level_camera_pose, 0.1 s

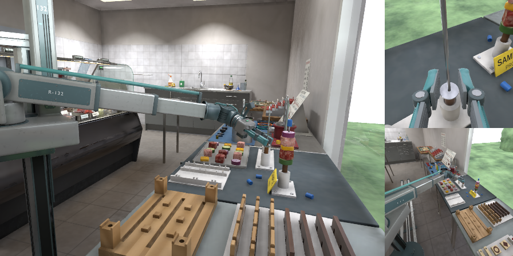R 292 239 968, 64 34 -68, -73 0 -68, 24. Base. Camera 1167, 1 20 98, 100 -3 0
R573560492564534432427500432024 B500500500

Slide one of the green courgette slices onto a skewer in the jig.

R571559494
